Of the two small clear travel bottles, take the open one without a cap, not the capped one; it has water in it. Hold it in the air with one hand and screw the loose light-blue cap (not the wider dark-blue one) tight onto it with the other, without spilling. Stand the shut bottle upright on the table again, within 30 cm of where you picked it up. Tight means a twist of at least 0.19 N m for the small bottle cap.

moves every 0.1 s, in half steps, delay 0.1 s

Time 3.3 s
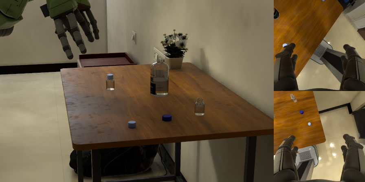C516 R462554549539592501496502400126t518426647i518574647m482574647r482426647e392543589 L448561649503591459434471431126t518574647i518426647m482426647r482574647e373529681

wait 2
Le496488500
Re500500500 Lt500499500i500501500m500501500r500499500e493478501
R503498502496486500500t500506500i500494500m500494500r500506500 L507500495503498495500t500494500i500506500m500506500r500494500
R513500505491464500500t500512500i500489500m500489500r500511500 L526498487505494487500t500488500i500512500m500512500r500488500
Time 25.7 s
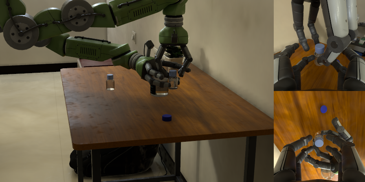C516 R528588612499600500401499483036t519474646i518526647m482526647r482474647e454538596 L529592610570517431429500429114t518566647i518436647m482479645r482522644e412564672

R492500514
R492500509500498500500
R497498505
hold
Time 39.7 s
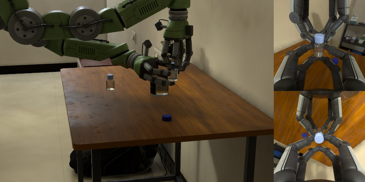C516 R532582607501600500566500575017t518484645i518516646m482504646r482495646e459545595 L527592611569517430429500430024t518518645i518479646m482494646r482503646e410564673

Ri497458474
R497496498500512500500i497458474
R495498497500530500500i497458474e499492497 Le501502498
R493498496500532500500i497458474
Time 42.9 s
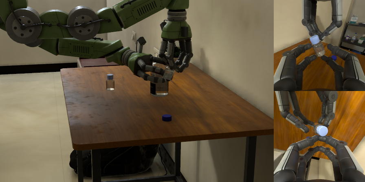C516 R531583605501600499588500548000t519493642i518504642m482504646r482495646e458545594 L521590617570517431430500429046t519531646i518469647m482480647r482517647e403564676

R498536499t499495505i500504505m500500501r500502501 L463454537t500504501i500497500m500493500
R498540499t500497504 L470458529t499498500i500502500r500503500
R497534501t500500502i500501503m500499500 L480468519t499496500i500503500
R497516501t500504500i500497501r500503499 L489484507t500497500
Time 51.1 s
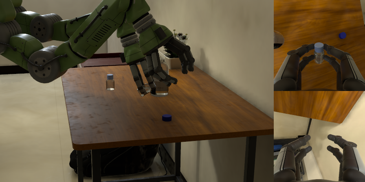C516 R527574550556582485575458552045t518469647i518530647m482530647r482469647e435572575 L509601616539590482490484402016t519515646i518482646m482479647r482520646e417559661

L535504499487526438500
L533514498487526438500
L527522497488524440500
L521528500487522442500
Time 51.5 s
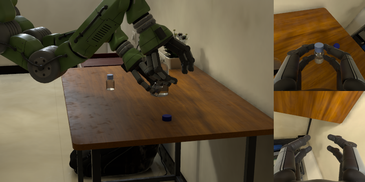C516 R528574550556582485575458552045t518469647i518530647m482530647r482469647e435572575 L518601614571559461461487409016t519515646i518482646m482479647r482520646e403576670

L513530501487522446500
L509530505488520452500
L506526506491514460500
L503520506493510468500
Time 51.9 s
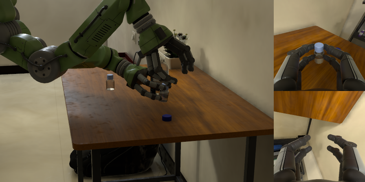C516 R527574550556582485575458552045t518469647i518530647m482530647r482469647e435572575 L521605613579531447445496416016t519515646i518482646m482479647r482520646e399583673

L500510504496504482500
L498502503
hold
hold
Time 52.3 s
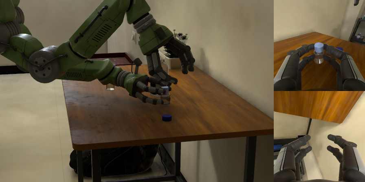C516 R528574550556582485575458552045t518469647i518530647m482530647r482469647e435572575 L522608614580518443442502419016t519515646i518482646m482479647r482520646e398588674

L498506499
L500512500
L499514502t500486494
L498514503
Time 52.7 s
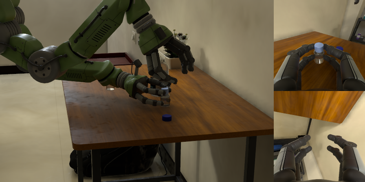C516 R527574550556582485575458552045t518469647i518530647m482530647r482469647e435572575 L522609613580518443442502419016t519515646i518482646m482479647r482520646e399588674

L497510501
L497504501
hold
hold
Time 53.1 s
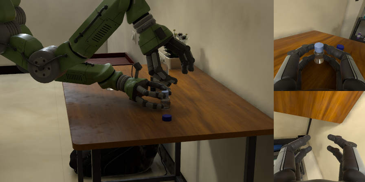C516 R528574550556582485575458552045t518469647i518530647m482530647r482469647e435572575 L522612614580517443442502419016t519515646i518482646m482479647r482520646e399589674

hold
hold
hold
hold
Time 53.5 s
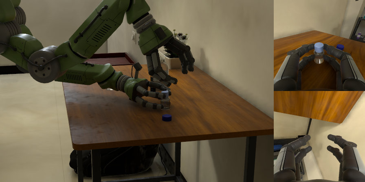C516 R528574550556582485575458552045t518469647i518530647m482530647r482469647e435572575 L522612614580518443442502419016t519515646i518482646m482479647r482520646e399589674

hold
Lt500493497i500512496m500514495r500488496
Lt499500500i500501500m500501500r500499500
Lt500501500i500499500m500499500r500501500
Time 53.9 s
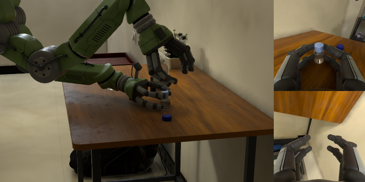C516 R528574550556582485575458552045t518469647i518530647m482530647r482469647e435572575 L522612614580518443442502419017t519515646i518482646m482479647r482520646e399589674

Lt500501500i500499500m500499500r500501500
L497500501t500501500i500499500m500498500r500502500
Lt500502500i500498500m500498500r500502500
L499498502t500511500i500491500m500492500r500508500
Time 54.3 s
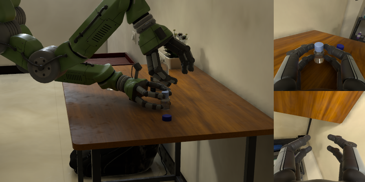C516 R528574550556582485575458552045t518469647i518530647m482530647r482469647e435572575 L522612614580518443442502419022t519518646i518480647m482476647r482523647e399589674

Lt500515500i500486500m500488500r500513500
Lt500514500i500487500m500489499r500512500
Lt500508500m500495499r500506500
hold
